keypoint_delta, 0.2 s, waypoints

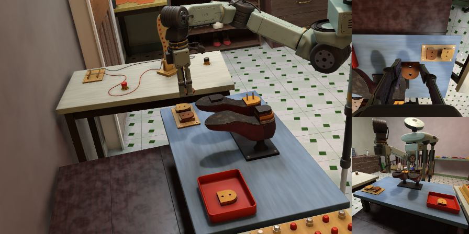R -47 565 1224, 0 100 0, -17 0 99, 43. Base. Camera 757, -7 48 87, 99 13 0

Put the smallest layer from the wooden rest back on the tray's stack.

R522497401497501509500501490 B500501500
